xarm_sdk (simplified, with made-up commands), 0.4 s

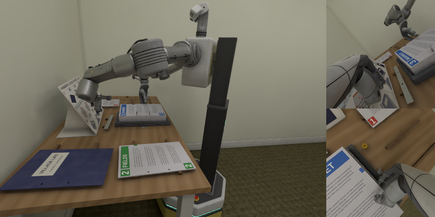R 397 86 838, -53 48 -70, 49 -49 -72, 26, tips 15 31 134, 26 73 135, 7 72 135, -11 43 71. L 479 456 872, 23 -30 -93, -57 73 -37, 0, tips 22 -47 87, 19 -51 134, 6 -47 80, -11 -43 72. Base. Camera -172 1099 1180, 36 -88 -31, -92 -40 6
right.set_servo_cartesian([397.0, 86.5, 838.0, -134.1, 1.5, 46.3])
right.set_gripper_position(211)
right.move_thumb(15.3, 30.9, 134.4)
right.move_index(25.6, 73.3, 135.3)
right.move_middle(6.5, 72.3, 135.3)
right.move_ring(-10.6, 43.2, 71.0)
left.set_servo_cartesian([479.4, 456.2, 871.6, -158.1, 0.0, -142.4])
left.set_gripper_position(0)
left.move_thumb(22.4, -47.4, 86.7)
left.move_index(19.1, -51.3, 134.4)
left.move_middle(6.5, -47.0, 80.2)
left.move_ring(-10.5, -43.1, 71.5)
base.move(0.0, 0.0, 0.0)

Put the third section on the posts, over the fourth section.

right.set_servo_cartesian([405.7, 74.5, 869.9, -139.4, 1.6, 45.6])
right.set_gripper_position(196)
right.move_thumb(15.2, 31.0, 134.4)
right.move_index(25.6, 72.5, 135.2)
right.move_middle(6.6, 70.3, 135.3)
right.move_ring(-10.6, 43.9, 70.6)
left.set_servo_cartesian([479.4, 455.9, 872.0, -158.1, 0.0, -142.4])
left.move_thumb(22.1, -47.5, 86.2)
left.move_index(18.7, -52.0, 134.3)
left.move_middle(6.5, -46.4, 80.8)
